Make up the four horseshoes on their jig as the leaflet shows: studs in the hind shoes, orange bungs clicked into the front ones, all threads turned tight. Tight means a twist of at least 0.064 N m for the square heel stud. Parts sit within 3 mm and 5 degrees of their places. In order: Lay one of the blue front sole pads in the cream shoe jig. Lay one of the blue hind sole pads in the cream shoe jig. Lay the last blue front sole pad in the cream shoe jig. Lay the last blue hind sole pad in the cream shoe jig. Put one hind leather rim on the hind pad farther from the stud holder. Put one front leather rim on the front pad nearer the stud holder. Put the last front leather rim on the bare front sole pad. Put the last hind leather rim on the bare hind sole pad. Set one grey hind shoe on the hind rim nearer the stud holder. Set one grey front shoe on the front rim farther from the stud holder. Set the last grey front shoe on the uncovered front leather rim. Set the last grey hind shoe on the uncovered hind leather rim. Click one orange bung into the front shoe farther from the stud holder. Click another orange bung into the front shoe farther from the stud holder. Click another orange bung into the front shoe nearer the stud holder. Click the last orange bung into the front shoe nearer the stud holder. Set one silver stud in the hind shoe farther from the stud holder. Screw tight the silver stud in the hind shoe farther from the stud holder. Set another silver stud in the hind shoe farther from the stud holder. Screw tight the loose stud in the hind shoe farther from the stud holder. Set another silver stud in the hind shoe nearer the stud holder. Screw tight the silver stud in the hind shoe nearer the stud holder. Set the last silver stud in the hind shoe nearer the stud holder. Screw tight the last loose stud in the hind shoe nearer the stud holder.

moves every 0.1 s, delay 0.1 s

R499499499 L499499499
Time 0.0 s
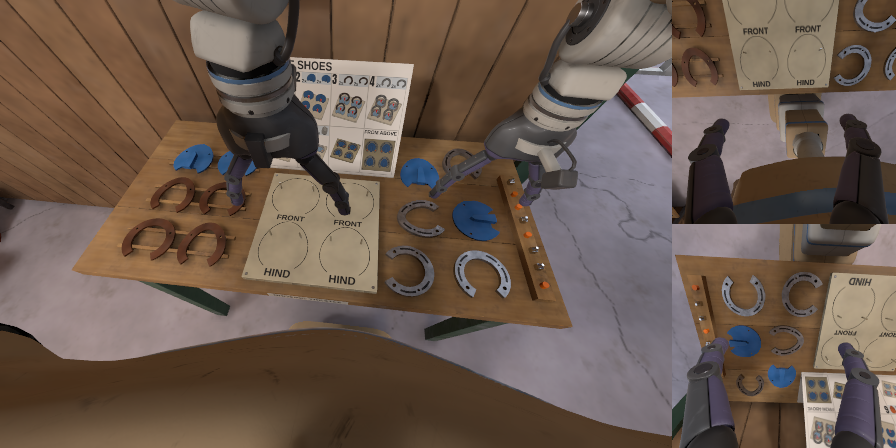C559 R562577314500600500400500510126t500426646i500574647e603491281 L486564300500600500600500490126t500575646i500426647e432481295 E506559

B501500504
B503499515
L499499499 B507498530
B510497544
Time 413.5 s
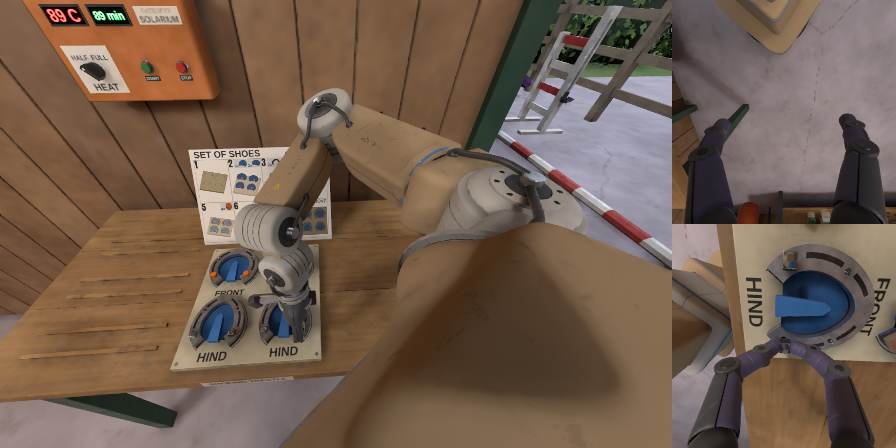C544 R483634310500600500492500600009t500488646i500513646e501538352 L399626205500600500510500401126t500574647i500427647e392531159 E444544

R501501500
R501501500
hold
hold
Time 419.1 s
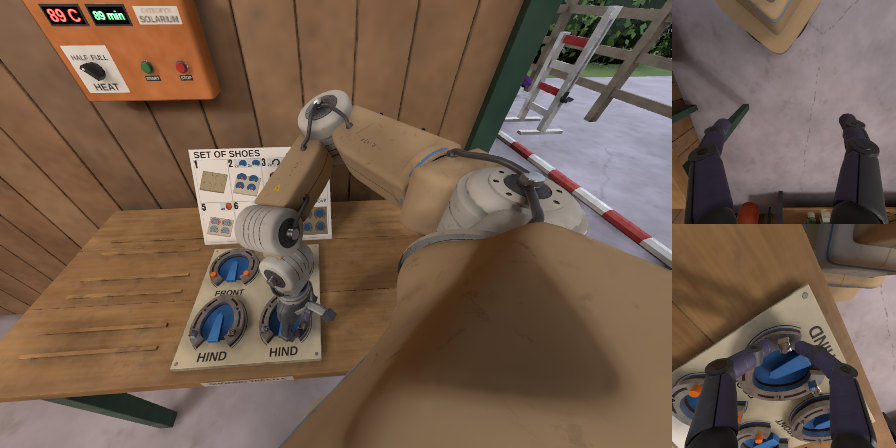C544 R483635310500600500470500405025t500479646i500520646e501539352 L399626205500600500510500401126t500574647i500427647e392531159 E444544

R501499499500444500500e498495499
R501499500500443500500
R501499500500444500500
R501498500500444500500
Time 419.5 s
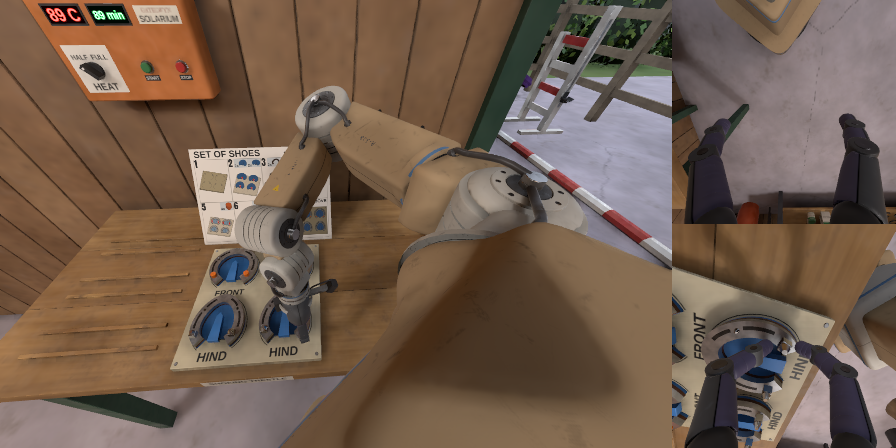C544 R482635310500600500552500415025t500479646i500520646e501537352 L399625205500600500510500401126t500574647i500427647e392531159 E444544

R501498499501444500500
R501499499501444500500e496495498
R501499499500443500500
R501499500500443500500
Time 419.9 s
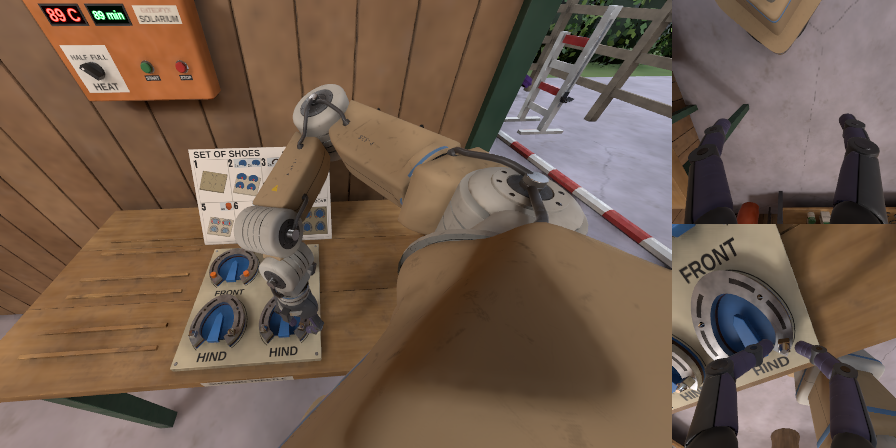C544 R482635310500600501599501483025t500479646i500520646e499536351 L399626205500600500510500401126t500574647i500427647e392532159 E444544

R502499500500443500500
R502499500500444500500e497495498 Le500500502
R501499499500443500500
R501498499501444500500
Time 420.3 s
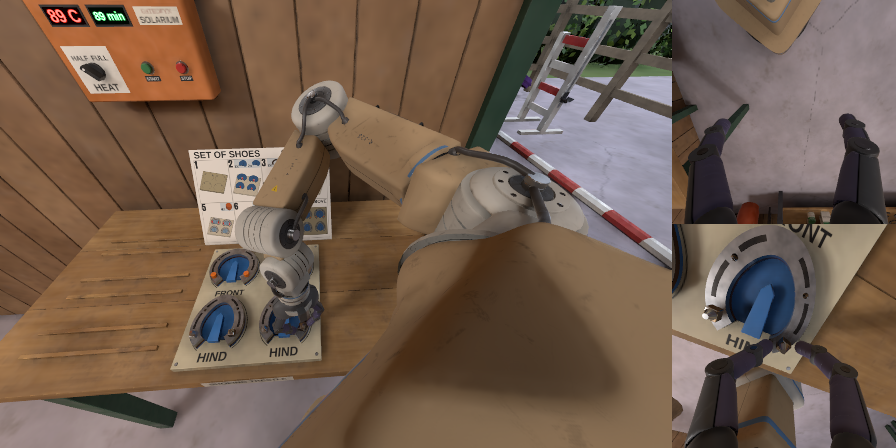C544 R483635310500600500577500564025t500479646i500520646e499534350 L399625205500600500510500401126t500574647i500427647e392530159 E444544

R501498500501447500500
R502500500500467500500
R502500500499489500500
R501499500
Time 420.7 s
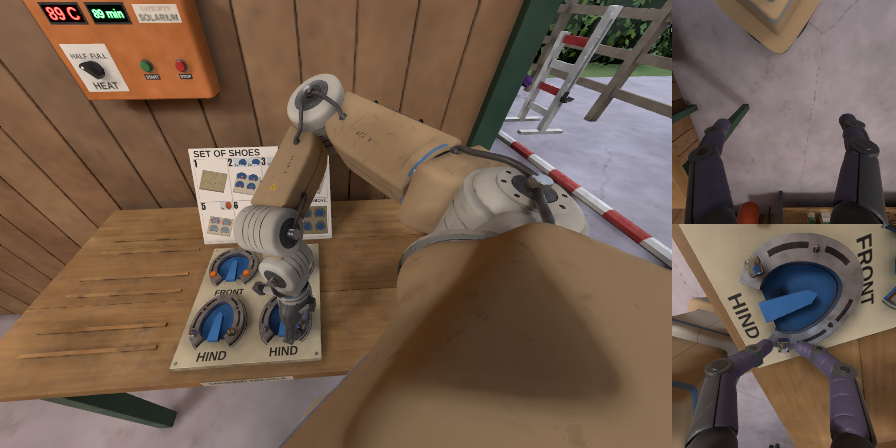C544 R483635310500600500526500596025t500479646i500520646e499533350 L399625205500600500510500401126t500574647i500427647e392530159 E444544

hold
Rt500505500i500496500
hold
Rt500505500i500496500
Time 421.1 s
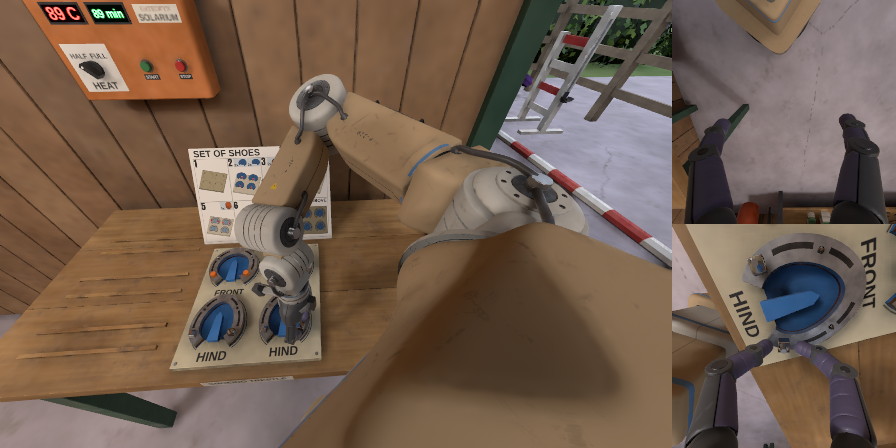C544 R483634310500600500526500597021t500481646i500519646e499533350 L399625205500600500510500401126t500574647i500427647e392530159 E444544

Rt500505500i500495500
Rt500505500
Rt500503500i500495500
Rt500499500i500495500
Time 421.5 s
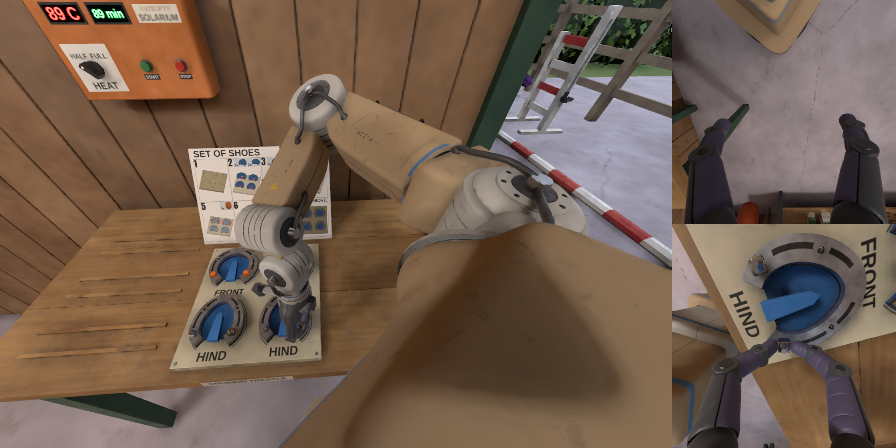C544 R483634310500600500526500597012t500486647i500514647e499533350 L399625205500600500510500401126t500574647i500427647e392530159 E444544

Rt500505498i500495498
Rt500509496i500489495
Rt500513495i500485493
R501499500501504500500
R501499500500524500500t500512495
R501499500500544500500e500501501
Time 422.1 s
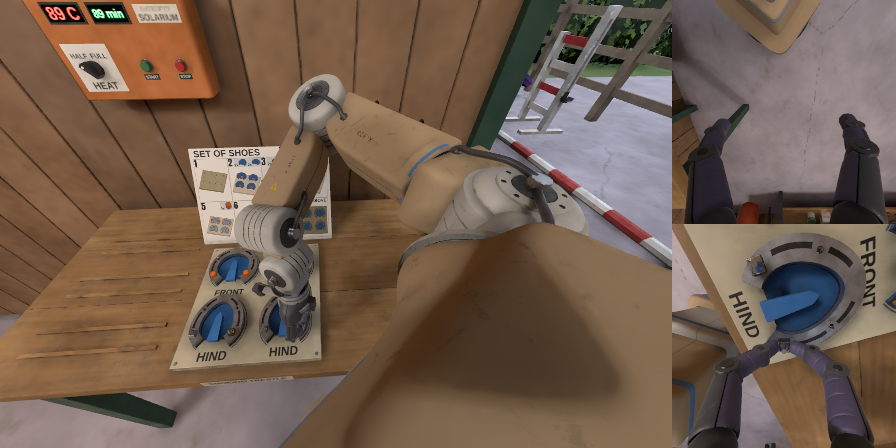C544 R483635310500600501533499594009t500487646i500513646e499534350 L399625205500600500510500401126t500574647i500427647e392530159 E444544

R501499500500554500500i500485493
R501499500500556501500
R501499500500556501500
R501499500500556500500e500501501
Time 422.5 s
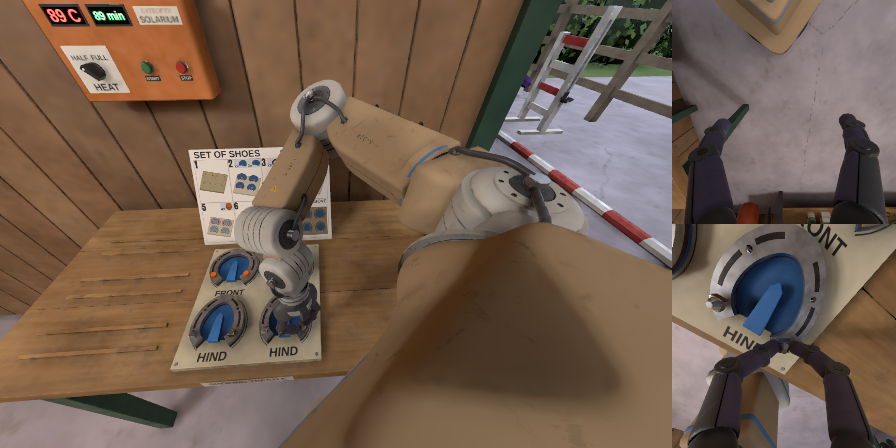C544 R483635310499600500591500541009t500487646i500513646e500536351 L399626205500600500510500401126t500574647i500427647e392531159 E444544

R501499500500557500500
R501499500500556500500
R502499500500557500500
R502499500500555500500e501501501
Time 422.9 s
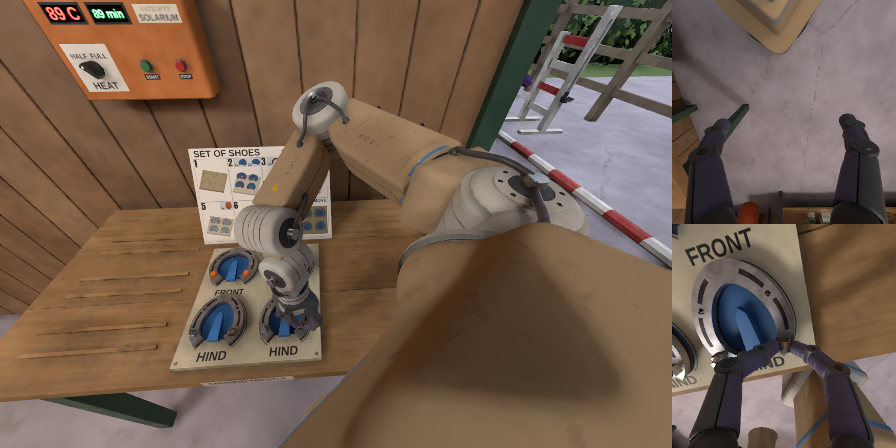C544 R483635310500600500591500458009t500488646i500513646e500537351 L399625205500600500510500401126t500574647i500427647e392530159 E444544

R502499500500556500500
R501499500500557501500
R501499500500556501500
R501499500500556500500e501502501
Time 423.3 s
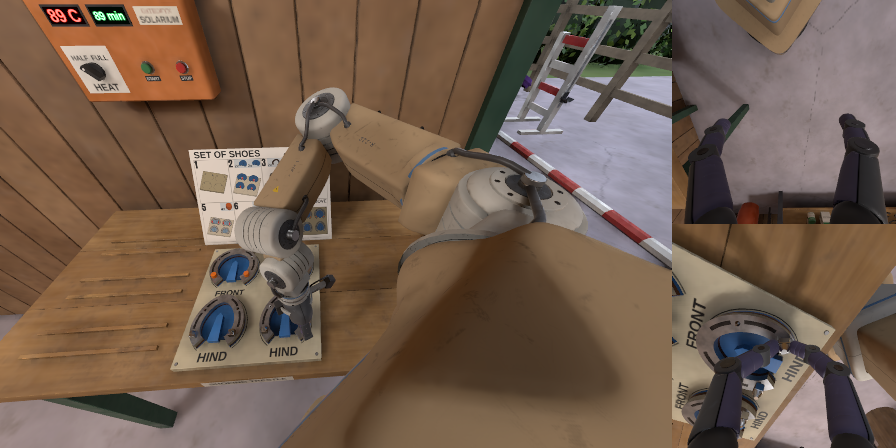C544 R483636310500600500538501408009t500488646i500513646e501538352 L399626205500600500510500401126t500574647i500427647e392531159 E444544

R501499499500557500500
R501499499500557500500
R501498499500556501500e502503502
R502499500500556501500
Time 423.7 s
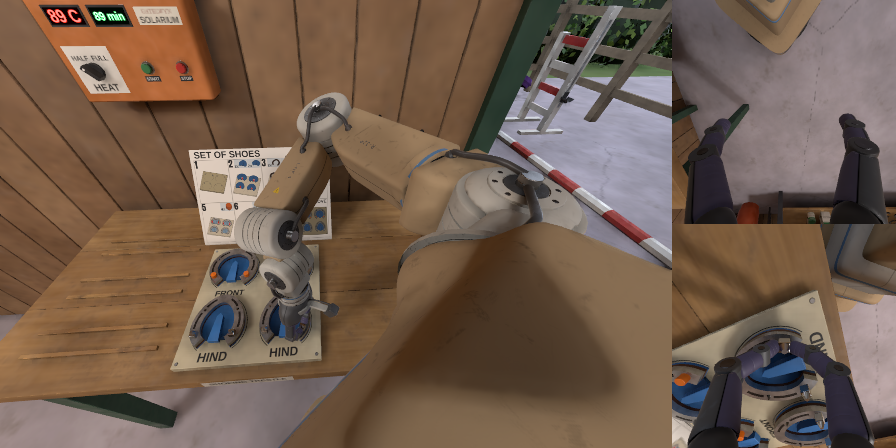C544 R483636310500600501447501415009t500488646i500513646e501540352 L399626205500600500510500401126t500574647i500427647e392531159 E444544

R502499500500556500500e501501501
R501499499499556500500
R501499499500556501500
R501499500500553501500
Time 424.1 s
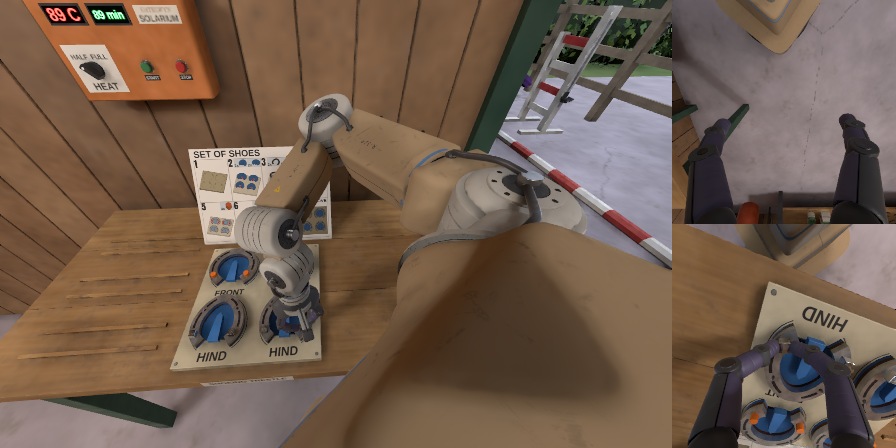C544 R483635310500600500401500485009t500488646i500513646e502541352 L399625205500600500510500401126t500574647i500427647e392531159 E444544

R501498500500532500500
R501498500500511500500
hold
hold
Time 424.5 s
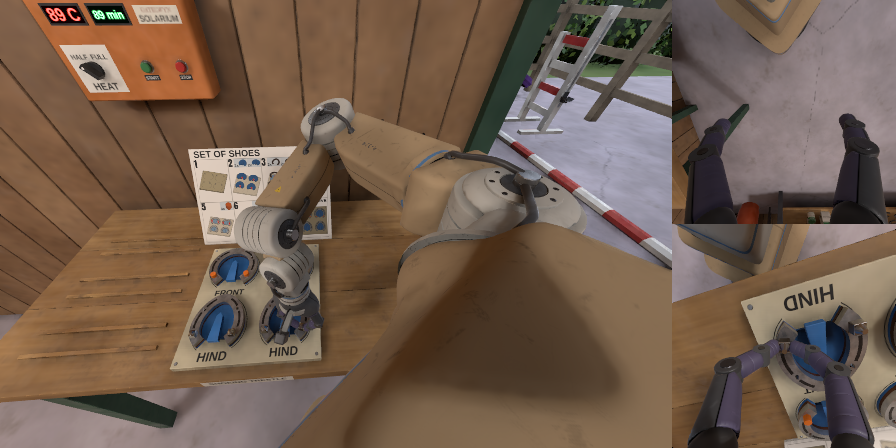C544 R483635310500600500403500524009t500488646i500513646e502542352 L399625205500600500510500401126t500574647i500427647e392531159 E444544

Rt500506498i500492497
Rt500499500i500499500
Rt500498500i500502500
Rt500496500i500504500
Rt500493500i500507500
hold
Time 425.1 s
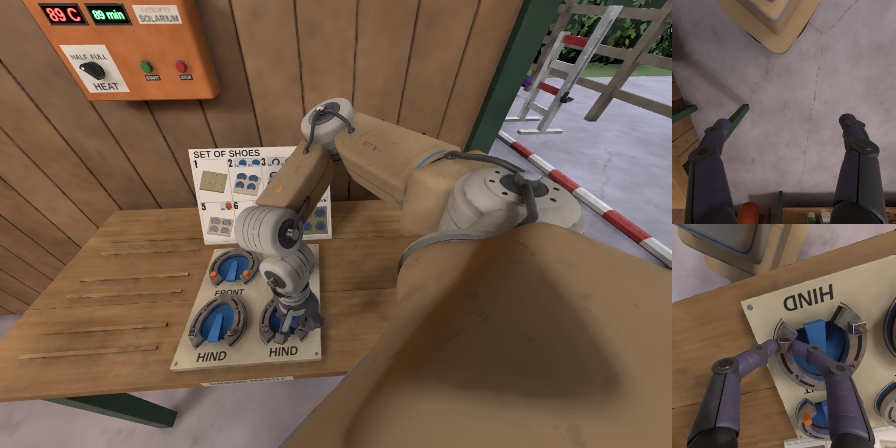C544 R483635310500600500403500524018t500483646i500517646e502542353 L399625205500600500510500401126t500574647i500427647e392531159 E444544

Ri500503500
Ri500501500
R501499500500488500500e499496500
R501499500500465500500
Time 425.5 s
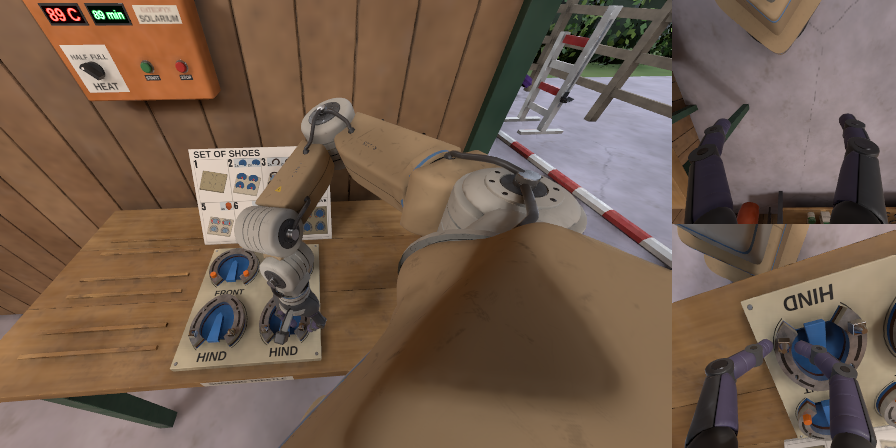C544 R483635310500600500401500516025t500479646i500520647e502541352 L399625205500600500510500401126t500574647i500427647e392531159 E444544

R501499500500449500500
R502499499500445500500
R501498500500444500500e498495498
R501498500500444500500
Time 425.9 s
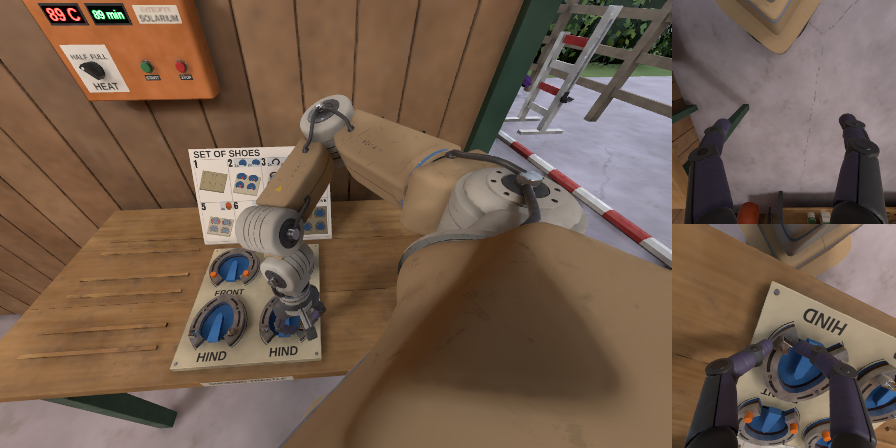C544 R483635310500600500420500440025t500479646i500520647e502540352 L399625205500600500510500401126t500574647i500427647e392531159 E444544

R501499500500443500500
R501499500501443500500
R501499500501443500500e496494498
R501499499500443500500
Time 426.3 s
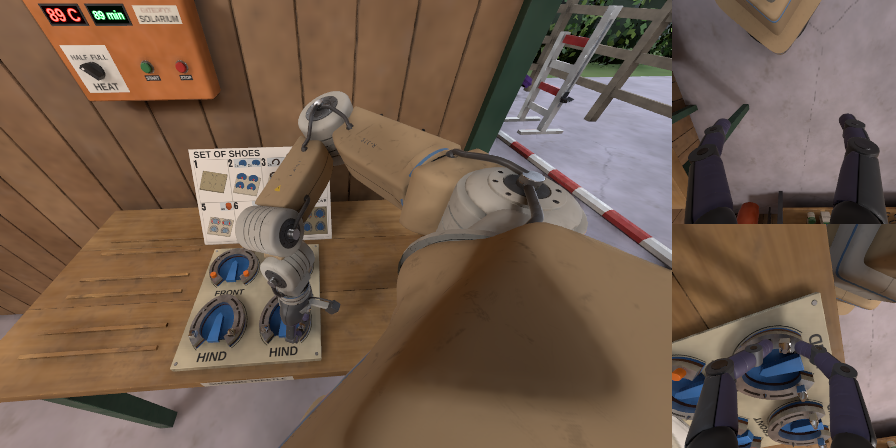C544 R483635310499600501492501400025t500479646i500520647e501538352 L399625205500600500510500401126t500574647i500427647e392531159 E444544

R501499499500443499500
R501499500500443500500
R501499500500443500500
R501498500501444500500e497496498
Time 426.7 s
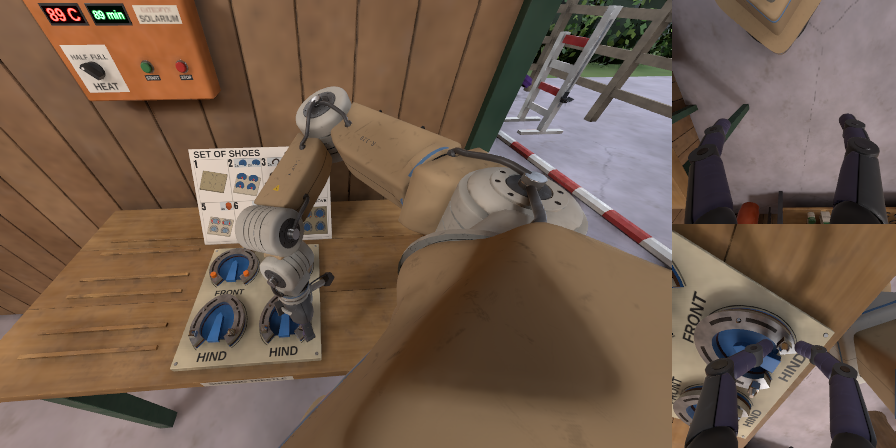C544 R483635310500600500563500423025t500479646i500520647e501538352 L399625205500600500510500401126t500574647i500427647e392531159 E444544

R501498500501445500500
R501499499500443500500e498494499
R501499499500443500500
R501499500500443500500
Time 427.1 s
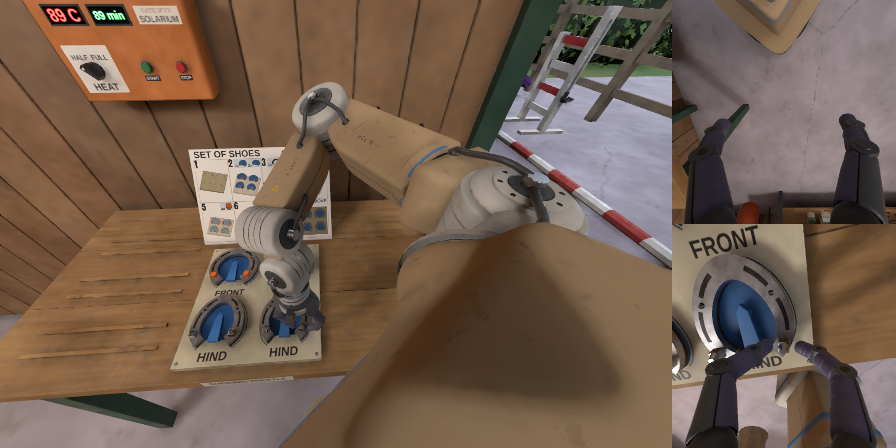C544 R483635310500600501600500507025t500479646i500520647e499536351 L399626205500600500510500401126t500574647i500427647e392531159 E444544

R501499500500443500500
R501499500500443500500
R502499499500443500500e497495498
R502499499500445500500
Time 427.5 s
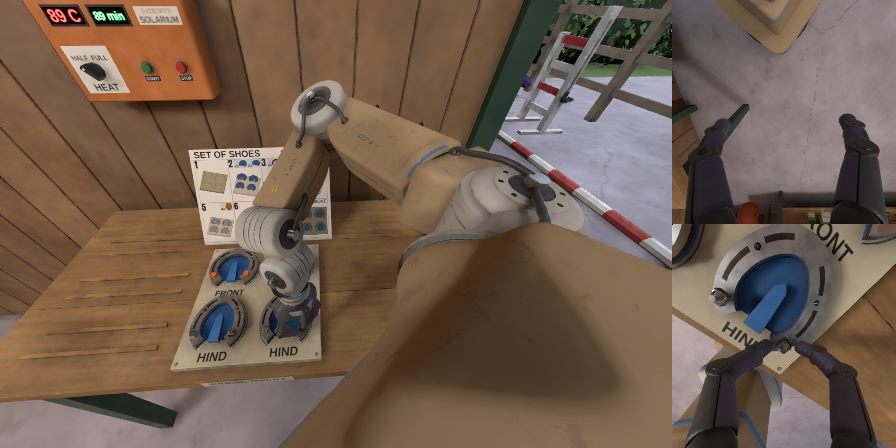C544 R483635310500600500560500580025t500479646i500520647e499534350 L399625205500600500510500401126t500574647i500427647e392531159 E444544

R501499500500456500500
R501499500500479500500
hold
hold
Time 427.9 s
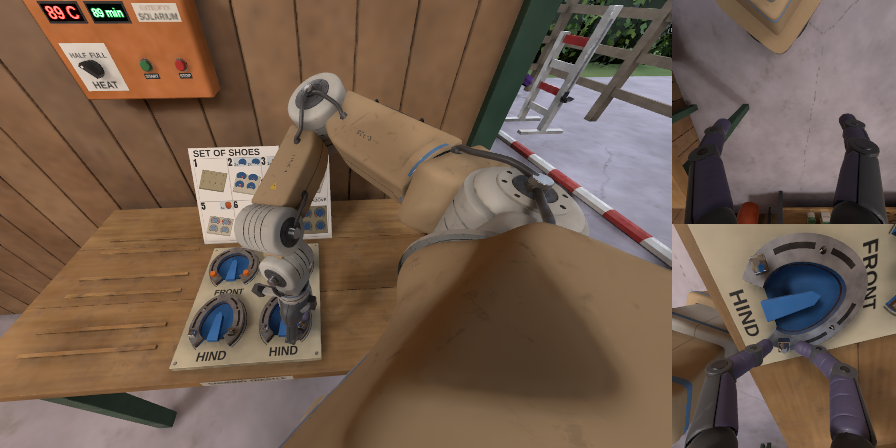C544 R483634310500600500524500597025t500479646i500520647e498533350 L399625205500600500510500401126t500574647i500427647e392530159 E444544

hold
Rt500506500i500495500
hold
Rt500506500i500495500
Rt500506500i500495500
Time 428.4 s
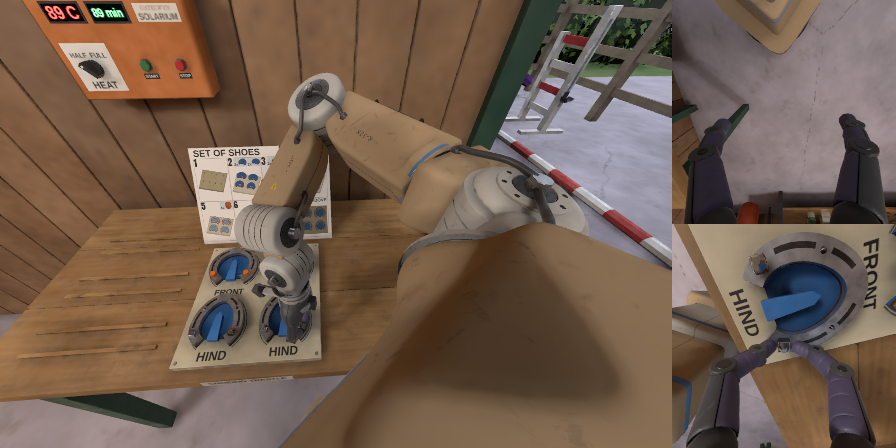C544 R483634310500600500524500597015t500485646i500516647e499533350 L399625205500600500510500401126t500574647i500427647e392530159 E444544

Rt500506500i500495500
Rt500501500i500495500
Rt500504498i500496498
Rt500508496i500490495
Rt500512495i500485493
Rt500512495i500484493
R501499500500513500500
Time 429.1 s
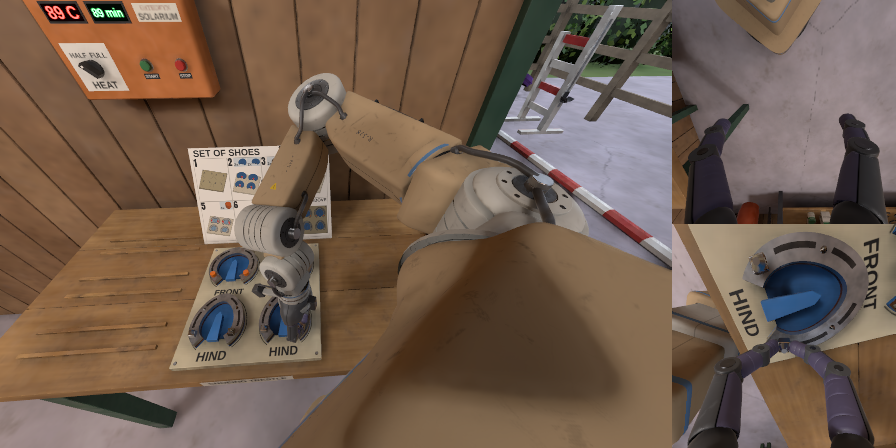C544 R483634310500600500524500597009t500487646i500513646e499533350 L399625205500600500510500401126t500574647i500427647e392530159 E444544

R501499500500536500500
R501499500500551501500
R501499500500555501500e501501501
R501499500500556500500
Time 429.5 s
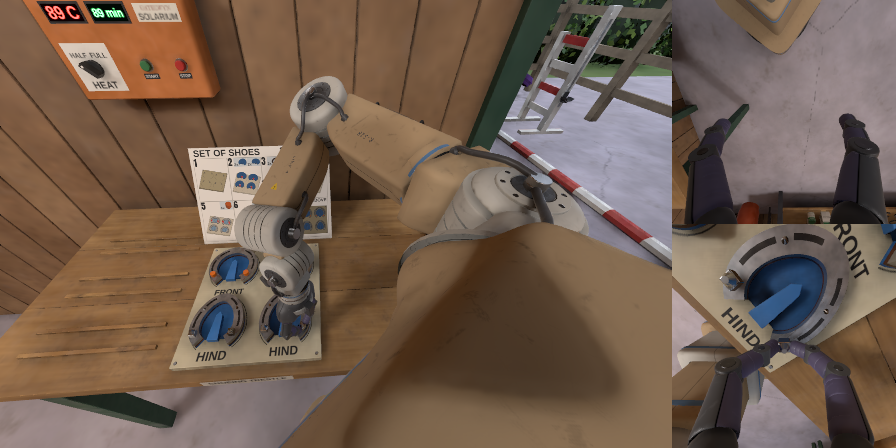C544 R483635310499600500572500569009t500488646i500513646e499534351 L399625205500600500510500401126t500574647i500427647e392530159 E444544

R501499500500557500500
R501498500500557500500
R501499500500556500500
R501499500500556500500e501501502
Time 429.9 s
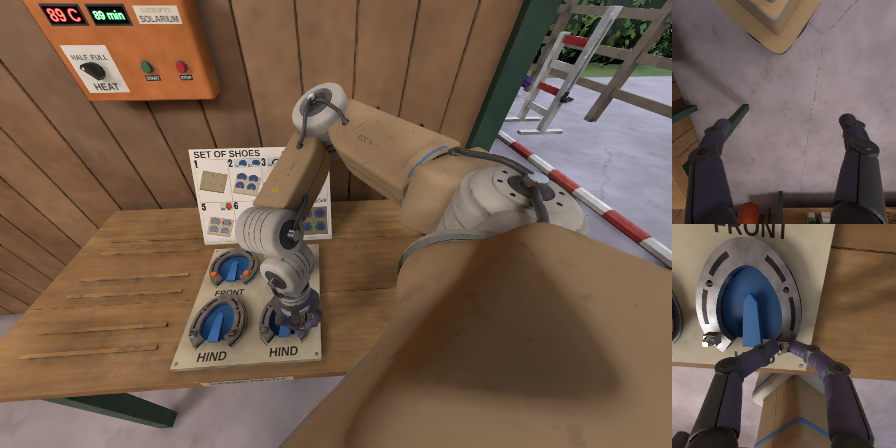C544 R483636310500600500600500490009t500488646i500513646e500537351 L399626205500600500510500401126t500574647i500427647e392531159 E444544

R501499500500556500500
R502499500500557500500
R502498500500557501500
R502499500500557501500e502501502
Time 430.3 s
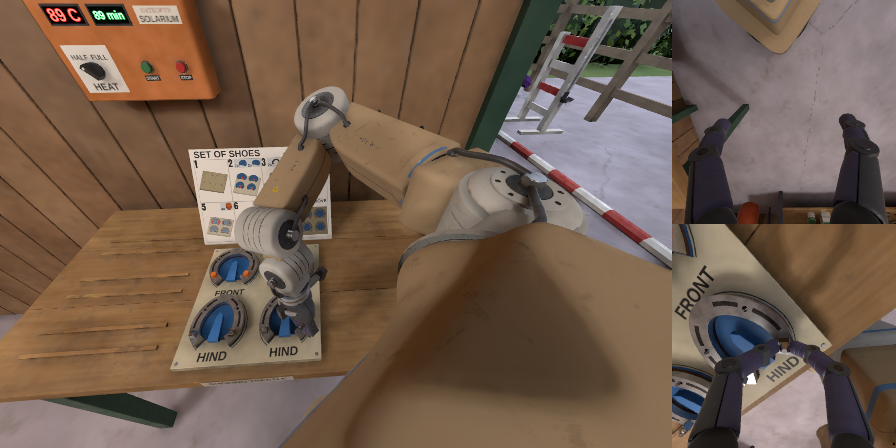C544 R483636310500600500558500419009t500488646i500513646e501538352 L399626205500600500510500401126t500574647i500427647e392531159 E444544

R501499499500557500500
R501498499500556500500
R501499499500556500500
R501499500500556500500
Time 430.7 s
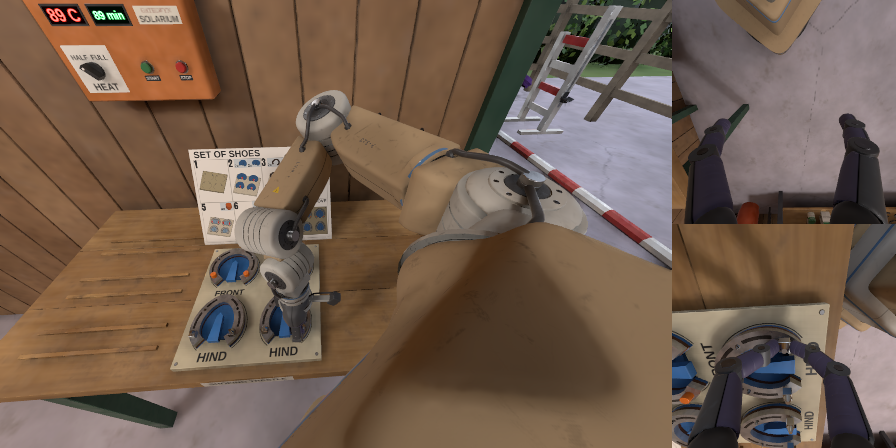C544 R483636310500600501476501403009t500488646i500513646e501540352 L399626205500600500510500401126t500574647i500427647e392531159 E444544

R501498500500556501500e501501500
R501499499500557501500
R501499499499557501500
R501498500499558501500e503501501
